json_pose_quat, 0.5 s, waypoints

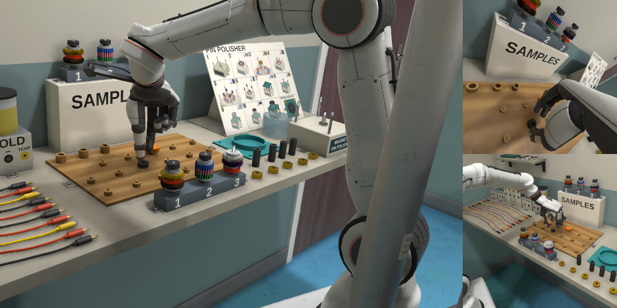R 639 198 53, 0 0 -100, 88 -48 0, 36, tips 21 38 177, 34 95 178, 9 95 178, -14 57 94, -30 55 84. Base. Camera -360 558 463, 80 -49 -36, -49 -87 10
{"arm": {"position": [0.639, 0.198, 0.053], "rotation": [0.001, 0.859, 0.512, -0.002], "gripper": 0.036, "thumb": [0.021, 0.038, 0.177], "index": [0.034, 0.095, 0.178], "middle": [0.009, 0.095, 0.178], "ring": [-0.014, 0.057, 0.094], "little": [-0.030, 0.055, 0.084]}, "base": [0.000, 0.000, 0.000]}

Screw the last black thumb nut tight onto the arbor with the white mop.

{"arm": {"position": [0.639, 0.196, 0.041], "gripper": 0.028, "thumb": [0.021, 0.042, 0.176], "index": [0.034, 0.093, 0.177], "middle": [0.009, 0.093, 0.177], "ring": [-0.014, 0.057, 0.093]}}
